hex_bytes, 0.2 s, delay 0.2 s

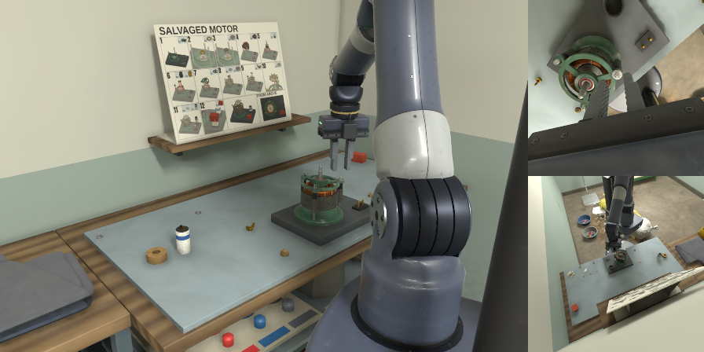R 186 348 1006, -1 100 1, 98 1 20, 24. Base. Camera 514, 0 35 94, 100 0 0

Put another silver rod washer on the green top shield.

8415D681E81582271CC1B800800800
